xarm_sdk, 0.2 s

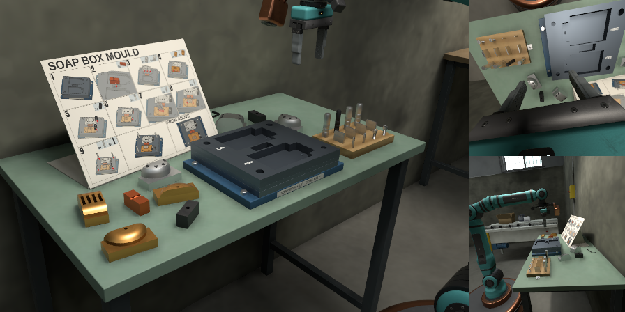R 577 -20 1084, 0 -1 -100, 1 100 -1, 85. Camera -72 929 1332, 62 -66 -42, -72 -69 3
arm.set_servo_cartesian([576.7, -19.6, 1084.4, -179.5, 0.0, 179.3])
arm.set_gripper_position(657)

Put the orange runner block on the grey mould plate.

arm.set_servo_cartesian([585.6, 61.4, 1058.6, -180.2, 0.2, 178.8])
arm.set_gripper_position(618)
